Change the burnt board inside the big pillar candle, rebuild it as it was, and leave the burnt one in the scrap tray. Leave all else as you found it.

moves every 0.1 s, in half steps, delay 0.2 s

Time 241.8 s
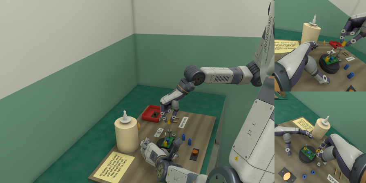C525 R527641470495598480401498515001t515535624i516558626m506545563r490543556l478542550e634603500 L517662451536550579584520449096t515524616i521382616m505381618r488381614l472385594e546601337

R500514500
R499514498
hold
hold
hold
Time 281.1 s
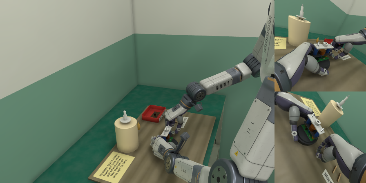C525 R534662483499600500400499490005t515533624i516563625m507544568r490540561l479540555e635596513 L526666464537550578583520448081t516502625i520413627m504399625r487396621l473403606e551606348

R479414461499496498500 Lt498492501m500507500
R473422448m500500497r500501498l500501498 Lt498485501i500503500m500508500l500501500
R468442430 Lt499478501i500506500m500509500r501505501l500502501
R465460420500498500500
R463484422m500501499r500501499l500501499 Lt498483501i500502500l500502501
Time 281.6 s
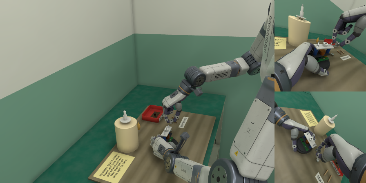C525 R530642474500600500401500489006t515533624i516563625m507544564r490541558l479540552e627596512 L526666464537550578583520448083t516503625i520410627m505400625r488396622l472404607e551606348

R466502429500498500500 Lt498488501i500498499m499507500r501502501l500501500
R476514449500498500500 Lt498492501i500495500m499506501
R485516467r499501499 Lt498495501i500494500m499505501r501502500
R494512487 Lt498497501i500494500r500501500
Lt498495501i500498499r500502500
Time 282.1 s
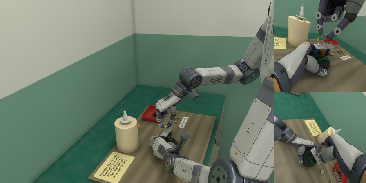C525 R522640458500600500401500487006t515533624i516563625m507545563r490542556l478541551e618602502 L526666464537550578583520448083t516502625i520410627m504400625r488396622l472405607e551606348

Lt498489501i500502500m499506500r500503501
Lt498479501i500507500m500508500r500504501
R500500500 Lt499475501i500508501m500509500r500505501
Lt498480501i500505500r500504501
Lt498487501i500499500m499507500r501502500
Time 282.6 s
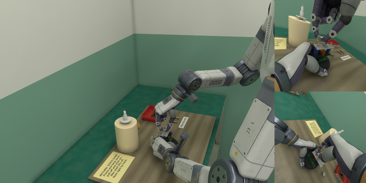C525 R522641457500600500401500487006t515533624i516563625m507545563r490543556l478541551e617602501 L526666464537550578583520448082t516503625i520411627m505400625r487396622l472405607e551606348

Lt497491501i500495499m499505500r501501500
Lt497494501i500493499
Lt497496500i500494499m500504500
Lt498498500r500501500
R501504502499500503500 Lt498499500i500497500m499503500
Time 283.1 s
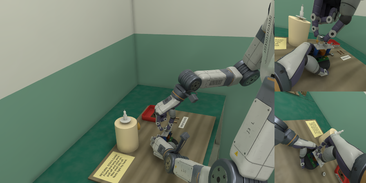C525 R522641457500600500401500487006t515533624i516563625m507545563r490543556l478541551e617602501 L526666464537550578583520448083t516503625i521408626m504400625r488396622l472406607e551606348

R501510504499500506500 Li500497500
R501514504498500508500 Lr500501500
R499514503 Lt499498501
R500512500 Lt499496501r500502501l500498499
R500512500 Lt500493501i500502500
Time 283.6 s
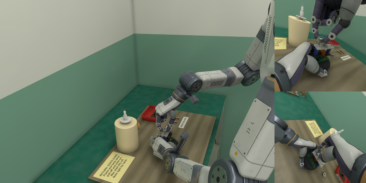C525 R522643457496600499401496487006t515533624i516563625m507545563r490543556l478541551e620603502 L526666464537550578583520448088t515505624i521403626m504400625r488397621l473406607e551606348

R500512500 Lt500488502i500504501m499504501r500503501
Lt500483502i500507501m499506501
Lt499486502i500504501r500502500
Lt499485501i500503500m500507500
Lm500508500r500503501
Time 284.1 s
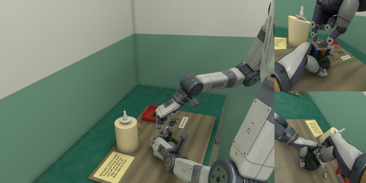C525 R522645457496600499401495487006t515533624i516563625m507545563r490543556l478541551e621603501 L526666464537550578583520448084t516503625i521409627m504400625r488396622l473405607e551606348

Li500501500r500504501l499500500
R500504500t502513496i502485495 Lt499488501m499506500
R500508500500508500500 Lt499491501i500497499m499505500r500501500
R499508498500544500500e510526446 Lt499495501i500496499m499504500l500499500
R498502497500586500500e511544390 Lt499496501i500495500
R499502496500612500500e495544369 Lt499498501i500496500m500503501r500501500
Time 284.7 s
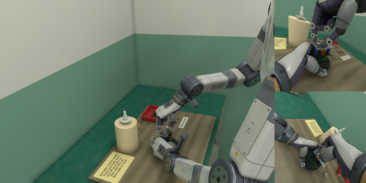C525 R522646458495600499400495497006t515532624i515562625m507545563r490543556l478541551e621605498 L526666464537550578583520448084t516503625i521408626m504400625r487396622l472405607e551606348

R499502496500620500500e472532370 Ll500498499
R498502497502620499500 Lt499495501i500501500m500505501r500503501
R498502497502614499500e441504381 Lt499489501i500504500m499507500
R498502497502578499500 Lt500479501i500509501m499510500r500505501l500499499
Lt500473501i500511501m499511500l500499499
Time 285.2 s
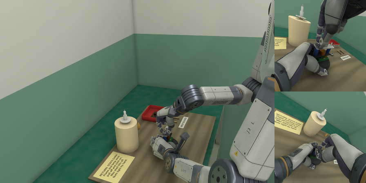C525 R522646457497600502440496580006t514532624i515562625m507545563r490543556l478541551e615611467 L526665464537550578583520448086t516504625i521406626m504399625r487396622l472403606e551606348

R500502500 Lt500478501i500506500r501505501l500499500
Lt499485501i500499500m500508500r501503501l500502501
Lt499491501i500494500m500507501r501502501l500492496
Rt502507498i501493498 Lt498496501i500492500m500506501l500495498
R499500498t499500500i500499500 Lt498498500i500494499r501501500l500493496
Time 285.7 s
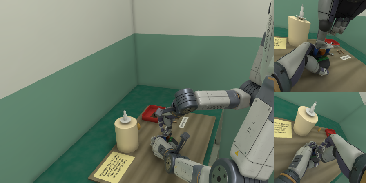C525 R521646457498600504452496588006t514532624i515562625m507545563r490543556l478541551e612611463 L526666464537550578583520448081t516501625i521412627m504398625r487395621l472402605e551606348

Rt500498500i500502500 Lt499496500i500497499r500502500l500498499
Rt500496500i500503500 Lt499489501i500502500m500508500r500503501
R498492501497500499500t500497500 Lt499485501i500505500m500509500r500504501
R498476504495500496500e486498512 Lt499490501i500502500m500506500r500502500
R496470505494500494500t500499500m500500501r500500501l500500501e482496519 Lt499493501i500499500r501500500l500501501
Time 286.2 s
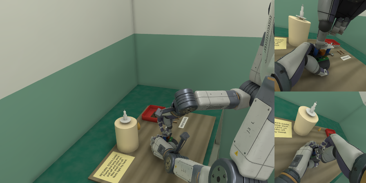C525 R521646457498600503452496588011t514529624i515566625m507545563r490543556l478541551e612611463 L526666464537550578583520448083t516502625i521409626m505399625r487396622l472395602e551606348

Rt501499500m500499505r500500503l500500503e485496514 Lt499495501i500496500m499505501
Rm499498507r500499503l500499503 Lt499497501i500496500
R500500500m500498505r500498506l501498505 Lt499498500l500499499
Rm500498504r500499504l501499503 Lt499496500r500502500
R500500500498494501500t500504500i500495500m500501505r500499506l501499505 Lt499491501i500503500m500507500r500503501
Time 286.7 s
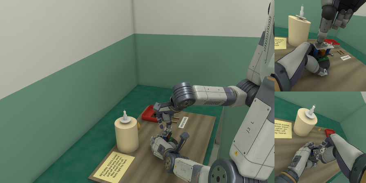C525 R521642457500600501452500588012t514528624i515567625m506543569r490541560l478540554e609610465 L526666464537550578583520448085t516503625i521406626m504399625r488395622l472396602e551606348

R498500501498456501500 Lt499486501i500506500m500509500r500504501l500498499
R499502503500414500500t500504500i500495500e539498596 Lt499489501i500503500m500507500
R501500502500388500500t500504500i500495500 Lt499492501i500499500m499506500r500501500
R501500502500382500500 Lt499495501i500496500m499505501r500500499l500501501
R500500500498380501500t501507498i501491497m500500499e517454642 Lt499497501i500496500
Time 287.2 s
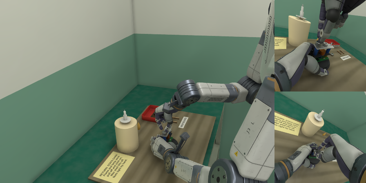C525 R521642457500600501418500557005t515532624i515561626m507544574r490540566l479539559e615610480 L526666464537550578583520448083t516502625i521409626m504399625r488395622l472393601e551606348

R500500500498380501500t500502500i500499500m500500501 Lt499497500m500504500r500501500
R501500502498378501500 Lt500497500m500505500r500504501l500501501
R501500502498380501500t500498501m500500501 Lt500492501i500502500m500506500r500505501
R499498503497386499500 Lt500490501i500504500
R498498501497388499500 Lt500494502i500501500m499505501r500502501
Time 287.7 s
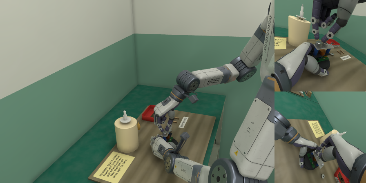C525 R521642457500600501408500461000t515535624i516558626m507544575r490540566l479539559e613595511 L526666464537550578583520448085t516503625i521406626m505400625r487396621l472395602e551606348

R498498501497390499500 Lt499496501i500498500m499504501
R498500501498390501500 Lt499497500i500497499r500501500
R497500499498388501500 Lt499495500m500505500r500502500
R497500499499384498500 Lt499489501i500503500m500507500r500503501
R499498498499382498500 Lt500487502i500504501r500505501
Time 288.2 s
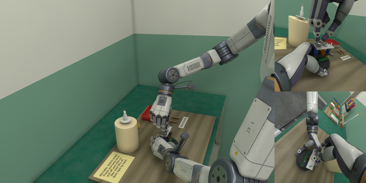C525 R521642457499600501477500403001t515535624i516558626m507544575r490540566l479539559e595582519 L526666464537550578583520448085t516503625i521406626m504399625r487396621l472395602e551606348

R499498498499380498500 Lt500491501i500502500m499505500r500502501
R499500498500380500500 Lt499494501i500498500r500501500
R499500498502380499500e403458432 Lt499497501m499504501
R500500500502380499500 Lt499498501i500497500r500501500
R498500501502378499500 Lt499498500i500498499
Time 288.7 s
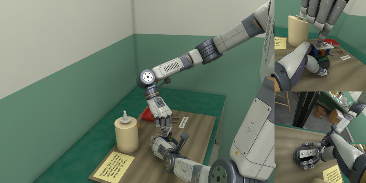C525 R521642457499600499569500428001t515535624i516558626m507544575r490540566l479539559e572575505 L526666464537550578583520448084t516503625i521407626m504399625r487396621l472395602e551606348

R498500501502380499500 Lt499495500i500499500r500503501
R500500500503380501500e455470446 Lt499489501i500503500m500507500r500504501
R499506503503408501500 Lt499485502i500505501m500508500
R498516501502452499500 Lt499490501i500503500m500506500r500502500
R500520500502516499500 Lt499494501i500499500r501501500
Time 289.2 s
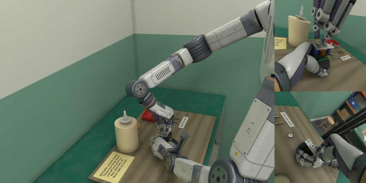C525 R521642457500600499599500516001t515535624i516558626m507544575r490540566l479539559e559567491 L526666464537550578583520448083t516502625i521408626m504400625r487396621l472395602e551606348

R500514500501572502500i500501500 Lt499496500m499505500
R501514502500610500500 Lt499498500i500497499
R498512501500624500500e548530559 Lt499498500m500504500
R498512501500628500500e562530572 Lt499498501i500497500l500499500
R498512501501626502500i499503501e576532579 Lt499498500
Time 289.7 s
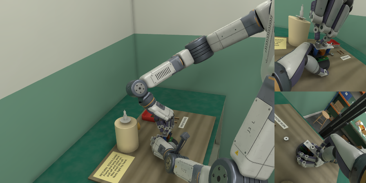C525 R521643457501600500593499463000t515535624i516557625m507544575r490540566l479539559e564572497 L526666464537550578583520448086t516504624i521406625m504399625r487395621l472395602e551606348

R498512501499626503500e592536578 Lt500499500
R498512504498628501500i499504501e602534575 Ll500501501
R498512504498626501500 Lt500497501i500501500m499504501
R498512504500626500500 Lt501498501
R499512503500620500500 Lr500501500l499498499
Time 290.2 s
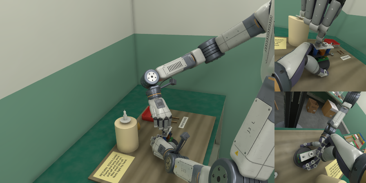C525 R521644457500600500515500401001t515535624i516557625m507544575r490540566l479539559e584578515 L526666464537550578583520448087t515504624i521404626m505399625r488396621l473397603e551606348

R499512506500612500500i499505502 Lt501497500r500503501
R501512504500606500500 Lt501492501i500502500m500506500r500504501
R499512503500602500500i499506502 Lt501489501i500504500m500507500l500501500
R501512502500600500500 Lt500491501i500503500m500506500r500503501
R499512503500606500500i499507502 Lt500494501i500500501m499505500r500502500l500499500
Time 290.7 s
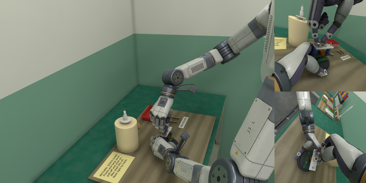C525 R521644457500600500431500428000t515535624i516556625m507544575r490540566l479539559e603584521 L526666464537550578583520448084t516503625i521407626m504400625r487396621l472395602e551606348

R499512503500616500500 Lt500496501i500498500r500501500l500497498
R501512504500622500500i499508502 Lt500497501i500497500m499504501l500497498
R501512504500628500500i498509502 Lt500498500
R499512506502628499500 Lr501503501
R499512506502628499500i498509502e483552353 Lt500494501i500501500m500506500r501504501
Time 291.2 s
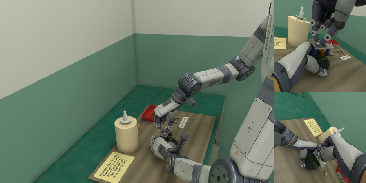C525 R521644457499600499401499514000t515535624i516556625m507544575r490540566l479539559e615602500 L526665464537550578583520448086t516503625i521405626m504399625r487395621l472393600e551606348

R501512504502626499500i498510502e464532358 Lt500492501i500503500m500507500
R501512504502626499500e452516364 Lt500493501i500502500m500505500r500502500
R502504503501598497500i498511502e456504397 Lt500495501i500499500
R502494503501554497500 Lt500497501
R502492506i498510502 Lt499498500m500504500
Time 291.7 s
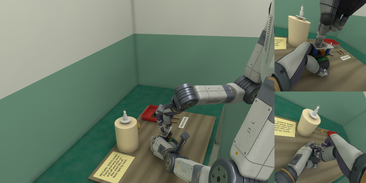C525 R521643456499600500458500591001t515535624i516558625m507544575r490540566l479539559e607610468 L526666464537550578583520448085t516503625i521407626m504399625r487395621l472393600e551606348

Ri500497499 Li500499499r500503501
R501496502i501493499 Lt499494501i500501500m499505501r500504501
Ri501493498 Lm499504501r500502501
Ri501496499 Lt499496501i500499500
Lm500503500
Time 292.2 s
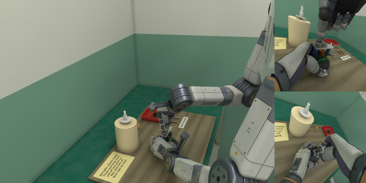C525 R521642457500600500464500593002t515535624i515561626m507544575r490540566l479539559e605609466 L526665464537550578583520448086t516504625i521406626m504400625r487396621l472393600e551606348

Li500499500m500504500
R500500500500472500500 Lt499495501i500501500
R500502500500426500500 Lm499504500
R501502502500392500500e549492619
R501500502498378501500 Lt499494501
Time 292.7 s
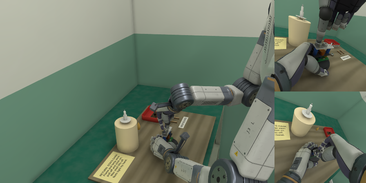C525 R521642457500600501446500584002t515535624i516559625m507544575r490540566l479539559e608610472 L526666464537550578583520448086t516504625i521406626m505400625r487396621l472393600e551606348

R498500501498376501500
R499500498498376501500e514446642 Lt500495500
R499500498498376501500 Li500499500r501502500
R500498500497376499500 Lt499496500r501501500
R499498503497382499500 Lt499498501
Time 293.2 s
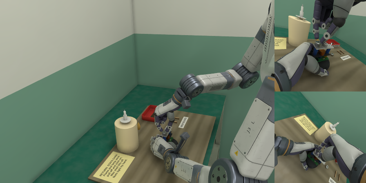C525 R521643457500600501400500497002t515535624i516559625m507544575r490540566l479539559e614600505 L526666464537550578583520448085t516504624i521406626m504400625r487396621l472393600e551606348

R498498504498390501500 Li500499500m500503501
R497498502498396501500 Lt499498501
R496498501497398499500 Lr500502500
R497498502497398499500 Lt499493501i500502500m499504500r500503501
R498500501499390498500 Lt500488501i500504500m499506500
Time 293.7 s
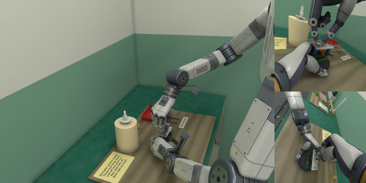C525 R521643457500600501443501418002t515535624i516559625m507544575r490540566l479539559e600582522 L526666464537550578583520448088t516505625i521404626m505400625r488396621l472393600e551606348

R499500498499382498500 Lt500483501i500507501m499507500r500504501
R496498498499378498500 Lt500487501i500503500m499506500r500502501
R496498498499376498500 Lt499493501i500499500m499505500r500501500
R497498499499376498500 Lt499495501
R499500498500376500500e403460425 Lt499497501i500496500m500505501r500501500
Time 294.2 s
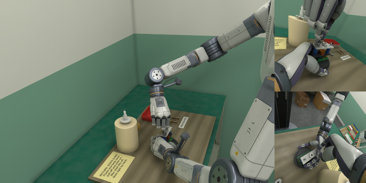C525 R521643457500600500536500407002t515535624i516559625m507544575r490540566l479539559e579576512 L526666464537550578583520448083t516502625i521409626m504399625r487395621l472393600e551606348

R499500498502376499500 Lt499497501
R497500499502380499500 Lt499498500i500497499m500504500r500502500
R500506500502416499500 Lt500496500i500499500m499504500r500503501
R500516500 Lt500491501i500502500m499505500r500504501
R499516503503526501500e506506506 Lt500492501r500502501
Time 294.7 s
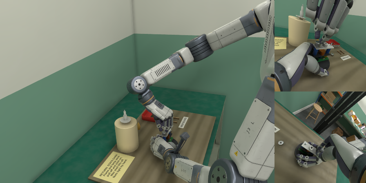C525 R521643457500600499597500476002t515535624i516559625m507544575r490540566l479539559e562569495 L526666464537550578583520448086t516504625i521405626m505400625r487396621l472393600e551606348

R499512503502580499500e534516540 Lt499495501i500501500r500501500
R499512503500614500500t500504499i500498499m500500499e558530567 Lt499497501i500499500m500504501
R498512501500624500500t500507498i500495499m500500497r500500498l500500499e581540576 Li500498500r501501500
R497510502500626500500i500495499r500500497l500500498 Lt500498501i500498500
R498510504500626500500t501507498i501494499m500500497l501500497 Lt501497500r500503501
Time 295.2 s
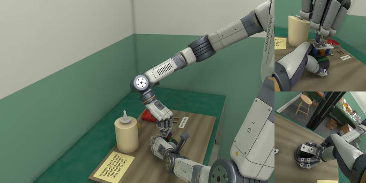C525 R521644457500600500567500426000t515536624i516557624m507544574r490540565l478539559e570573505 L526666464537550578583520448086t515504625i521406626m504399625r487396621l472393600e551606348

R498512504500626500500t501506498i501494498m500500497r500500497 Lt501492501i500502500m499506500
R498512504500626500500t501507498i501493498m500500497l501501498 Lt501486501i500506500m499507500r500504501
R499510506500618500500t501508497i501492497m500500497r500501497l500501498e583506551 Lt501486501m499508500
R499512506500608500500t501510497i501491497m500500497l500500498e568502539 Lt501491501i500502500m500506500r501502500
R501512504500598500500t501508497i501493497m500500497r500501497l500500498e561514520 Lt500495501i500497500m500506500r501502500
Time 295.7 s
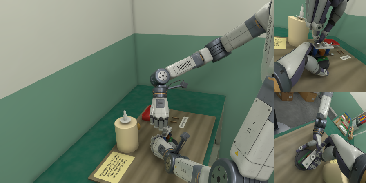C525 R521644456500600500471500404000t515538623i516556624m507544569r490541561l479540556e593579520 L526666464537550578583520448082t516502625i521409626m504399625r487395621l472393600e551606348

R502512503500596500500t501506498i501494498m500500497l500501498 Lt500497500i500496500m500505500
R501512502500596500500t501505498i501495498m500500497r500501497l501501498 Lt500498501i500496500
R501510502500602500500t502506498m500500497l500501498 Lt500498501
R501510502500614500500t502508497i501492497m500501498r500501498 Lt500499501i500498500m499504501
R501510502500624500500t502512496i501489496l500501499 Lt500498500r500503501
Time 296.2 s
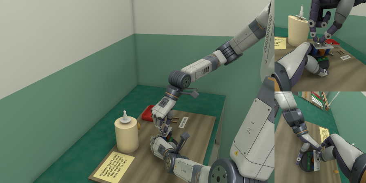C525 R520644457500600500411500455000t514538623i516556624m507544564r490542557l479541552e606587519 L526666464537550578583520448086t516504625i521405626m504399625r487395621l472393600e551606348

R501510502500626500500t502514495i502487495r500501499 Lt500493501i500502500m500505501r500504501
R501510502500628500500t503515494i503486494 Lt500488501i500505500m500507500r500505501
R499510503500626500500t503515495m500500499e484554362 Lt500483501i500508500m500508500
R500510500502626499500t503514495i502487495e465538363 Lt500487501i500504500
R500510500502626499500e452522364 Lt500492501i500499500m499506500r501503501
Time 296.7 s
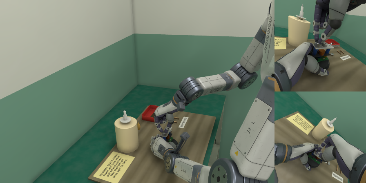C525 R520644457500600499415500553000t514538623i517556624m507545563r490543556l478542551e611606490 L526665464537550578583520448082t516502625i521409626m504399625r487396621l472393600e551606348

R500504500502598499500t504513496i501489496 Lt499495501i500496501m499506501r501503501
R502494499502552499500t503512496i501490496 Lt499497501i500496500m500505501r501502501
R500490500t503510497i501491497 Lt499497501i500497500
R501490502t502508497i501492497 Lr500503501
Rt501493502i499506502m499499509r500498507l501498506 Lt499493501i500501500m499505500
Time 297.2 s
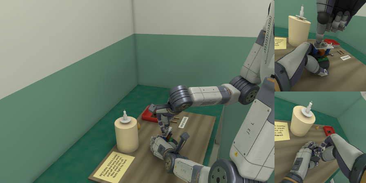C525 R521643457500600500464500593000t515542622i517553623m507545562r490543556l478542551e603609470 L526666464537550578583520448085t516504625i521407626m505400625r488396621l472393600e551606348

Ri499506502 Lt500488501i500504500m499506500
Rt500494502 Lt500484501i500505500m499507500r500503501
R498500501500490500500m500500502 Lt500487501
R498500501500450500500m500500502r500500502l500500502 Lt499492501i500499500m499506500r500501500
R498500501500408500500m500500502e541492600 Lt499495501i500497500m500505501r500501500
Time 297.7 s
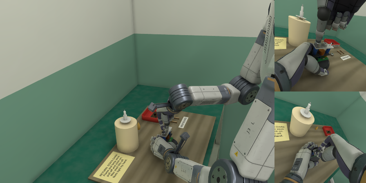C525 R521642457500600500463500593001t515535624i516558625m506544571r490541563l479540557e603609471 L526666464537550578583520448082t516502625i521410626m504399625r487395622l472393600e551606348

R501500502500382500500m500500502r500500502 Lt499497501i500496500
R501500502498376501500m500500502l500499501e537464641 Lt499497500i500497499
R502500499498374501500r500499501 Lt499498500i500497499m499504500
R499500498498376501500 Lt499494501i500501500m499505500r501503501
R499500498498376501500 Lt499495501i500500501r501502500
